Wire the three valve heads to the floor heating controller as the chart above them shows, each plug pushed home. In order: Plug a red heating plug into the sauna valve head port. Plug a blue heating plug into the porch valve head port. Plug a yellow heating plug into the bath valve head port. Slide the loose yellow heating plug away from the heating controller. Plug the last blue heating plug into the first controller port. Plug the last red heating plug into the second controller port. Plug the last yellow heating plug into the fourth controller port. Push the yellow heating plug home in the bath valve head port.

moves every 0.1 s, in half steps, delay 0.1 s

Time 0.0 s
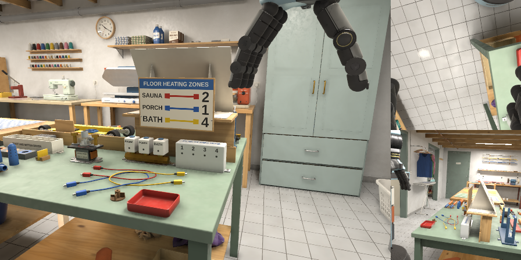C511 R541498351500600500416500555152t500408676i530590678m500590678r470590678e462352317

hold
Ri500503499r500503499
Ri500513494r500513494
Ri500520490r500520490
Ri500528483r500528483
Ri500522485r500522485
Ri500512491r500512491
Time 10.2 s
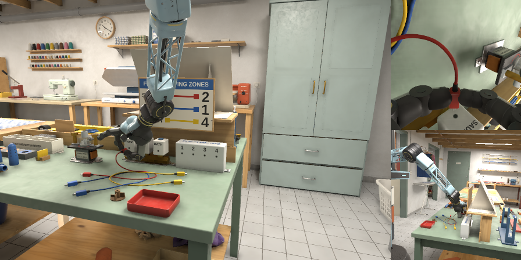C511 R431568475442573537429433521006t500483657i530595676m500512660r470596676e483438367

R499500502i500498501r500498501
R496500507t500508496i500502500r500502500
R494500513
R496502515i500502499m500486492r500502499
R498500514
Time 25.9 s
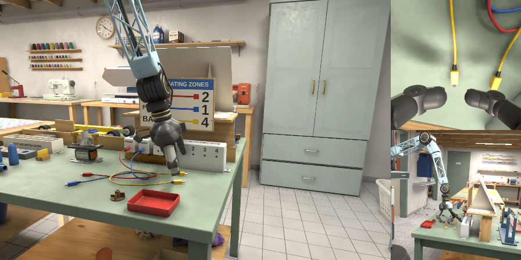C511 R486571436525597507491495600021t500476657i530625657m500521660r470624657e435403388

R500502500498498499500m500501500
R502514501499488502500t500498500m500502500
R500526503498476506500r500501499
R502534501496468507500
R502536501496466507500
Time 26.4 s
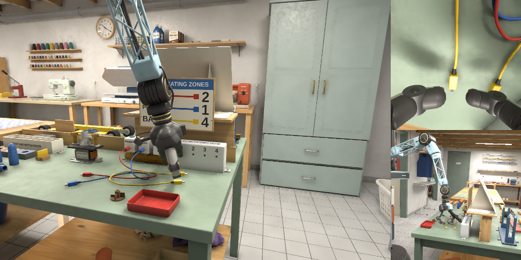C511 R486574437523597508483496598024t500475657i530625657m500523660r470624657e438405388

R497538500498478506500
R499536502
R500524500
R500508500502500501500
Rt500500501
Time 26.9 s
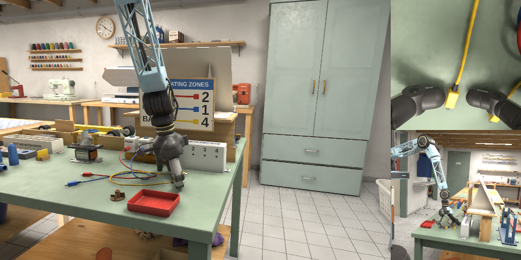C511 R486583437518598509468497595025t500475657i530625657m500523660r470625656e447412386

hold
Rt500502501m500499500
Rt500505501m500495500
hold
Rm500495500
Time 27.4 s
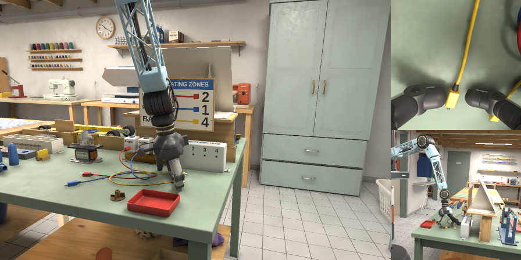C511 R486583437517598509468497595020t500478658i530625657m500521660r470625656e448411386

Rt500503500m500495500
Rt500503500m500495500
Rt500503500m500495500
Rt500499500m500499500
Rt500505497i500498502m500490494r500496503
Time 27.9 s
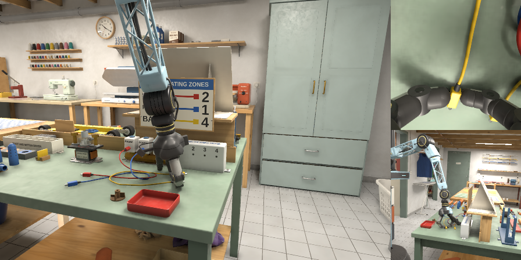C511 R486583437517598509468497595011t500481658i530625657m500515660r470625656e448411386

Rt500512493i500495505m500480487r500493506
R500498500t500517490i500492507m500474482r500493506
R498474499500498500500i500492507r500492506
R491448498500492503500t500516491i500492506m500476485r500492506
R474432499502470507500t500513493i500491506m500480489r500492506
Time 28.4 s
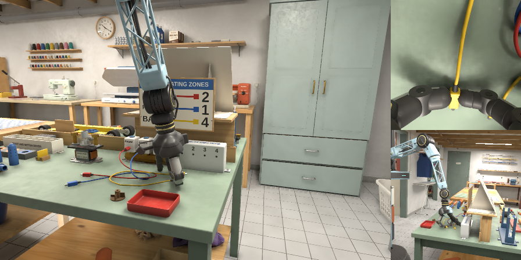C511 R486580437517598509467497594007t500483657i530617664m500513658r470616664e448410385

R455434501501444511500t500511494i500492506m500482490r500492505
R438434518501430514500t500513493i500492505m500479488r500492505
R425432539504424514500t500515491i500492505m500476485r500492505
R435446547511436517500t500517490i500499501m500474483r500492505e587498430
R453470544519454524500r500492504e602530429
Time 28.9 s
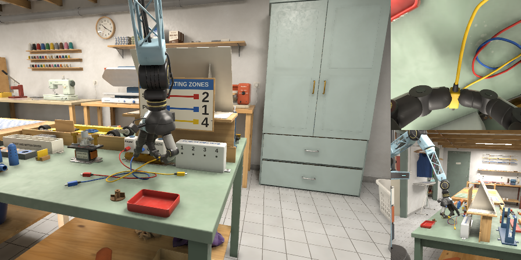C511 R471563441501599516424490565007t500483657i530600675m500513659r470604672e461397371

R472492539521466531500r500494503e618564424
R480502543523470535500r500496502e622592422
R481508547523472535500r500496502e614612426
R485514550523476535500e597628437
R487520549522478536500e575638454
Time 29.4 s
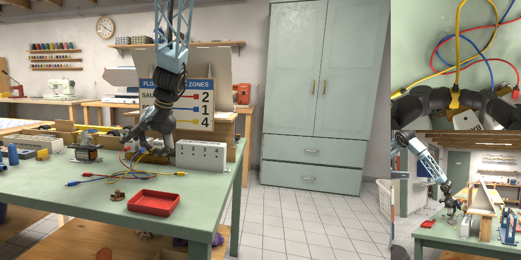C511 R462561453470591528416460536007t500483657i530606672m500513659r470596676e487412355

R493530552520484538500e553644471
R498534556518490538500e529640490
R500530552512496529500
R502522544508500515500
R501510527t500516490i500501499
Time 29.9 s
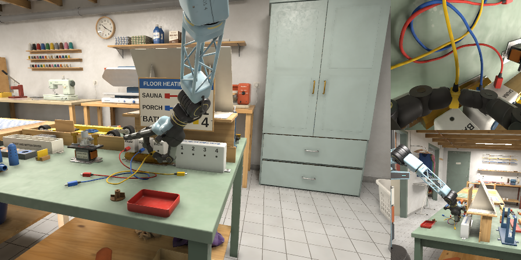C511 R460568466443574534428434521007t500483657i530606671m500513659r470595677e497444350

Rt500514491m500477485r500499500
Rt500511494i500500499m500482490r500497501
Rt500508496i500501499m500487493r500496501
R500500500t500507496i500504498m500488494r500498501
R504500501502494501500i500506496r500501500
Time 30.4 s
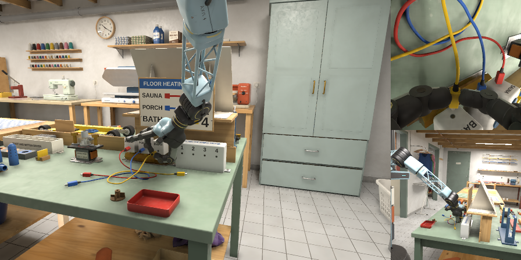C511 R461569468442573536428433520007t500483657i530601675m500513659r470592677e497449351

R507498504502486501500
R509498508500486500500
R505498509t500509495i500506496m500485492r500501499
R502500510i500506496
R504500511t500507496m500488494
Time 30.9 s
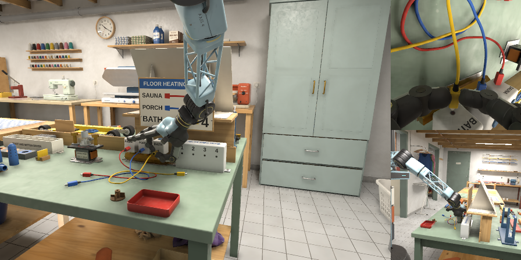C511 R462568470439573531427433515007t500482657i530602674m500513659r470593677e495451353

R503500513
R503500513
R504500511
R504500514t500508496m500487493r500501500
R504500517t500510495m500484491
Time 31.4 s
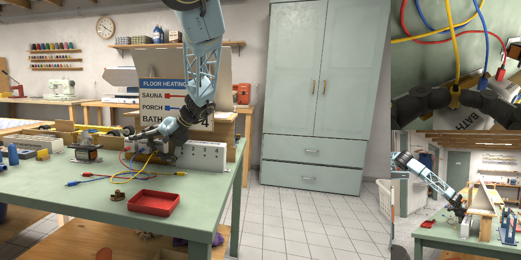C511 R463568472439573531427433515007t500482657i530602674m500513659r470594676e494453355

R504500517t500512493m500481488
R504498514t500513493m500478487
Rt500515491m500476484
Rt500516490m500474482
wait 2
R502498504
R501498498
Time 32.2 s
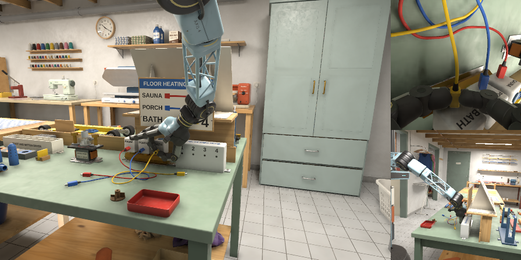C511 R463569474439573532427433515006t500483656i530602674m500513659r470595676e493454357

R500498497
hold
Rt500514492i500505497m500477485r500498500
Rt500511494i500504497m500481489r500498501
Rt500508496i500503498m500486493r500497501
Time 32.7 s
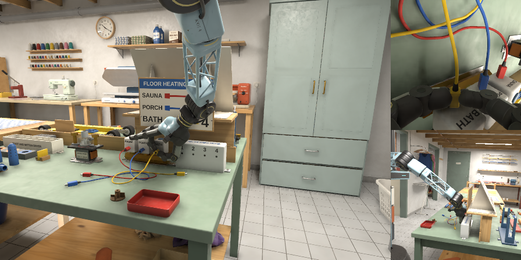C511 R463569474439573532427433515006t500483657i530604673m500513659r470593677e493454356

Rt500503498i500499500m500494497r500500501
R501500498t500500499i500501500m500499500r500502499
Rt500499500i500501499m500500499r500502499
Rm500500499
Rt500499499m500500499
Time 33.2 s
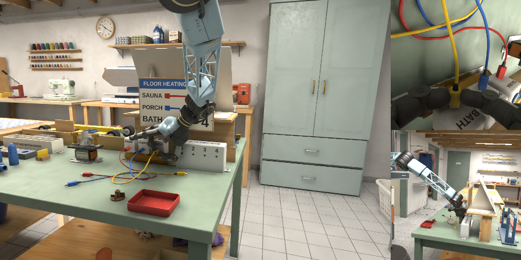C511 R463569473439573532427433515010t500481657i530601674m500514660r470594677e493454356

Rt500498499i500504498m500502499r500504498
Rt500495499m500504499
Rt500496500m500504499
Rt500498501i500501499m500503500r500503499
R500498500i500509494m500502501r500513493
R510484485t500497501i500512491m500505501r500519488
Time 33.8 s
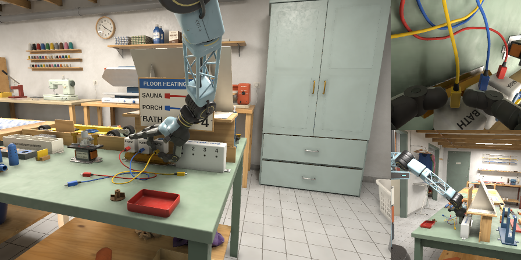C511 R463569473439573532427433515019t500477656i530606672m500519659r470598675e493454356

R520466464t500496501i500511492r500518488
R524462440496486483500i500514489r500514490e521434468
R515476426489468460500r500509493e505416488
R506490437488446449500i500509492r500506495e476416522
R503500450491428448500i500505495
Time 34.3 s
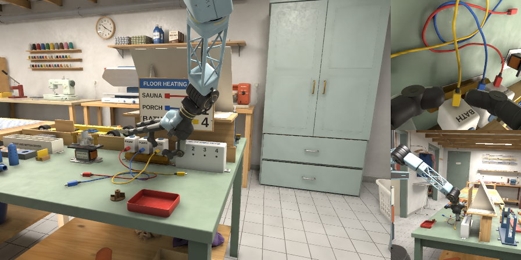C511 R467563462447581524418443509027t500474658i530619662m500524660r470621660e497442351

R504506461494416448500
R506508468498414449500r500501499
R506504474503414450500
R514504477506414453500
R518504484506414455500
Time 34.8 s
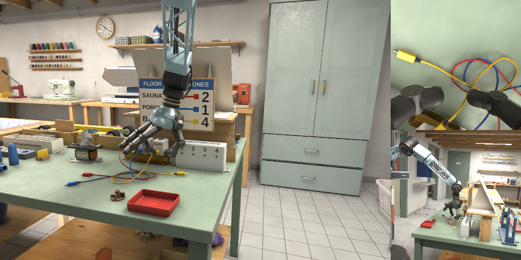C511 R470564452477597499413479455028t500473658i530624657m500524660r470624657e484424362

R523504488505414460500
R528502497500412466500e468472520
R533502504494412469500e477490518
R536504510492412472500e480496517
R538506514492412472500e479492516
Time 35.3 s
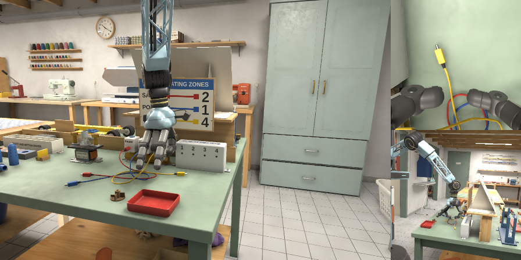C511 R477565449513599500469504405028t500473658i530624657m500524660r470624657e476415368

R537512515495420472500e482498516
R534518515498430475500
R528526513500450482500
R519532511500472487500
R510526506501488493500
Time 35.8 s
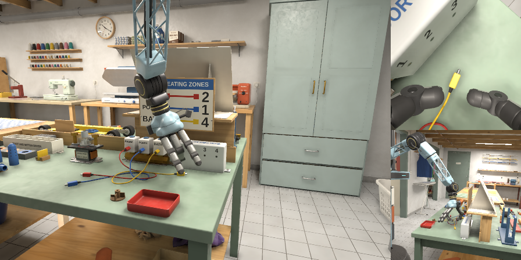C511 R487568453532594512541498409028t500473658i530624657m500524660r470624657e472415371

R505512504
R500500503
hold
hold
R503512500
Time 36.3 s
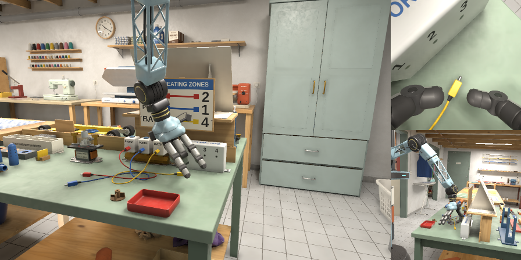C511 R489571454534593514545497411028t500473658i530624657m500524660r470624657e471417373

R504526498501500498500
R503538500
R501542498
R501538498500498500500
R501528498e503526505
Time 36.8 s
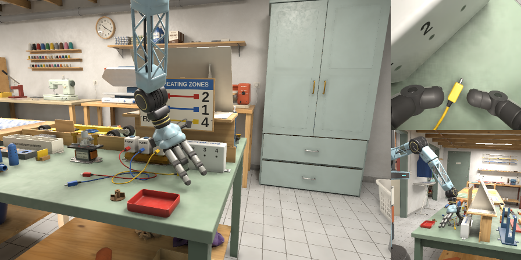C511 R489578454535593514545497411028t500473658i530624657m500524660r470624657e470422375

R500516500e503516503
R500506500e500508503
Re500500500
Rr500499501
Rt500501500m500499500
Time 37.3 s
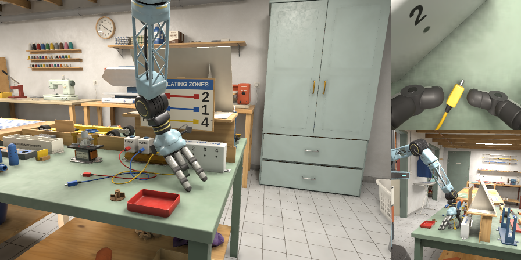C511 R489582454535593514546496411028t500473658i530624657m500524660r470625656e470425376

Rt500505500m500496500r500500501
Rm500495500
Rt500505500m500495500
Rm500495500
Rt500503500m500495500
Rt500503500m500495500
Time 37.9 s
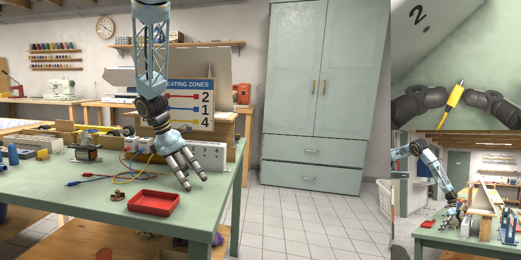C511 R489582454535593514546496411018t500478658i530624657m500519660r470625657e471425376

Rt500504500m500499500
Rt500504497i500498502m500492496r500499501
Rt500510493i500495504m500482489r500495504
Rt500515489i500493506m500473481r500491507
R509492486i500492506m500475483
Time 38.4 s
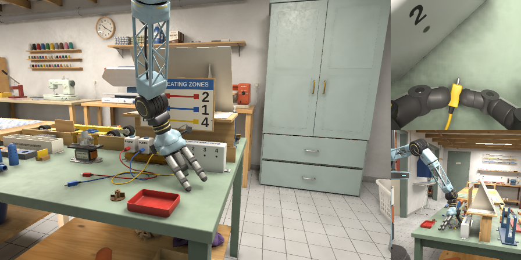C511 R489582454535593514546496411009t500482657i530623658m500514659r470625657e471425376

R519484471t500516492i500492506m500474483
R534482453503504500500i500492506r500492506
R542488441503510500500t500513493i500492505m500477485r500492506e526472469
R544494435500516500500t500510495i500492505m500481489r500492505e526478469
R541498435499524502500t500507497i500492505m500486493r500492505e523484472
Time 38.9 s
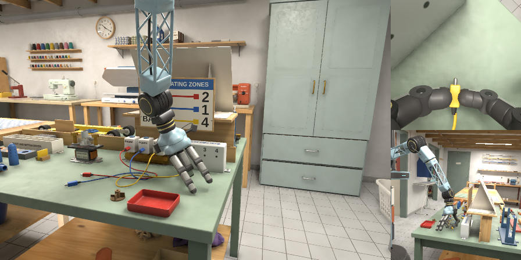C511 R495579446536592514543497410006t500483656i530611667m500513659r470614665e474420371

R541500435499532502500i500492505m500485492r500492505e521490475
R544502435500538500500t500510495i500492504m500482489r500492505e521496478
R543506437500540500500t500512494i500491504m500479487r500492505e521504481
R539510441500540500500t500513492i500493503m500477484r500491504
R533518452500534500500t500515491m500475482r500492504
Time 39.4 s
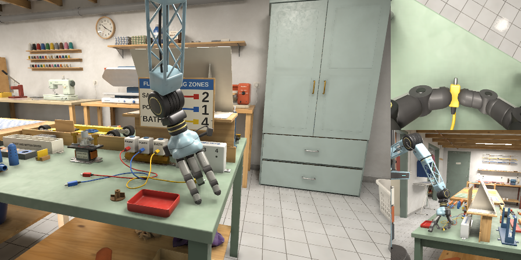C511 R506579429538593503517497401007t500483657i530598674m500513660r470603672e479417365

R524526465503524500500t500516491m500473481
R514526480506514499500t500517490m500472481r500494503
R506524490
hold
hold
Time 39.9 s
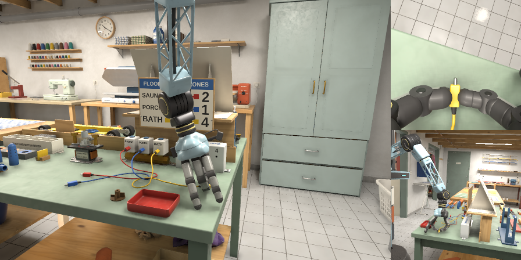C511 R511580422536593492498492400006t500483657i530595676m500512660r470601673e482420363

hold
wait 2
Rt500515492m500476484r500496502
Rt500506497m500489494r500498501
Rt500499500m500499500r500499500
Rm500501500r500499501
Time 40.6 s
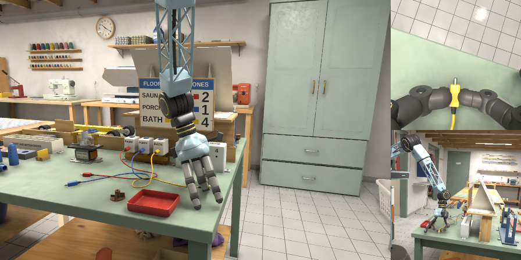C511 R511580422535593491498491400007t500483657i530595676m500513660r470602672e482420363

Rt500499500
R504514498512500495500m500500499r500497502
Rt500498499i500502499m500502499r500497502
Rt500494500i500509496m500506499r500501500
Rt500494500i500516491m500507499r500506496
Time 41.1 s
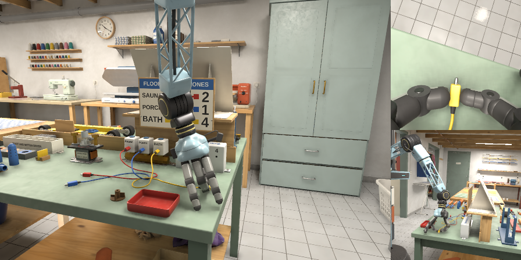C511 R511581422536593492498492400012t500480657i530595676m500516660r470606670e482420363

R504514495t500497501i500517490m500504500r500513492
R503510497t500500501i500516490r500511492
R494486501t500498501i500512492m500503501r500510492
R482458503507498501500t500498500i500510493r500511491
R448440506506496508500i500507494m500502500r500508493e497440479
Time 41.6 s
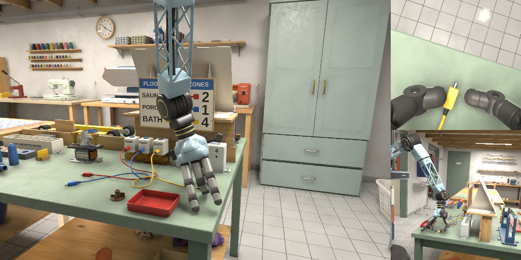C511 R510580421537593495497495400023t500476658i530618662m500522660r470621659e482419363

R415436508504492514500t500499500r500502498e496436473
R391446508503488518500r500498502e494446479
R377460509500486521500e493462486
R372474510500486521500i500501499e492474494
R370484512499486523500e493486499
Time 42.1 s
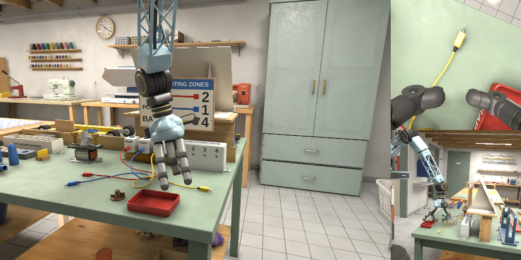C511 R489567423526597500505498400025t500474658i530624657m500523660r470625656e480405359

R368490512498488522500e492496506
R368492512498488522500e495506509
R368496512498488522500e498516512
R369498510495488522500
R368502512495488522500
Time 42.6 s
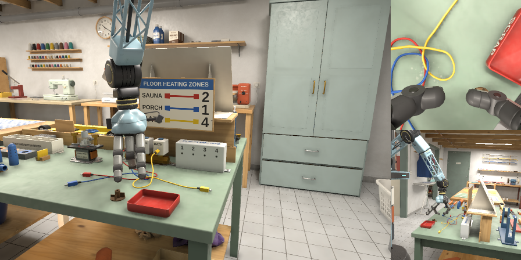C511 R452564425507600500517499402025t500474658i530624657m500523660r470625656e477403361

R369504513495486522500
R370504512493486520500
R373506511493486520500
R386512512495488519500e491550529
R403518507494492516500e493554528
